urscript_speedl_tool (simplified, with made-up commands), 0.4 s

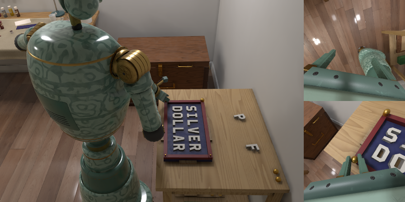R 30 1003 1176, 46 78 42, 68 0 -74, 21. L -459 981 1427, 0 100 0, 85 0 -53, 110. Base. Camera 1055, -3 65 76, 100 5 0

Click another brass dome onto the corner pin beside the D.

right: speedl(in_tool([-0.005, -0.001, 0.012, 0.00, 0.00, 0.00]), a=5)
right: rq_move(255)
left: speedl(in_tool([0.000, 0.000, 0.000, 0.00, 0.00, 0.00]), a=5)
left: rq_move(0)
set_base([0.000, 0.000, 0.000])
